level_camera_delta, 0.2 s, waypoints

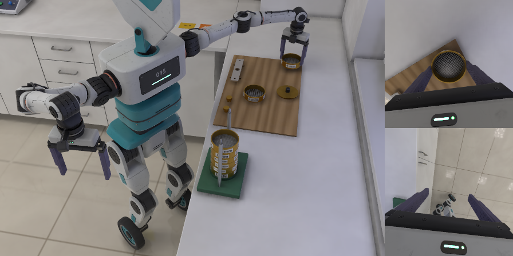R -344 912 797, 0 100 0, -99 0 15, 128. L 498 1207 1826, 0 100 1, 82 1 -58, 104. Base. Camera 1265, -2 68 73, 100 3 0

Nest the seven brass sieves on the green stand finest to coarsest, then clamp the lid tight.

R499500500 L488459478499500500489 B500500500
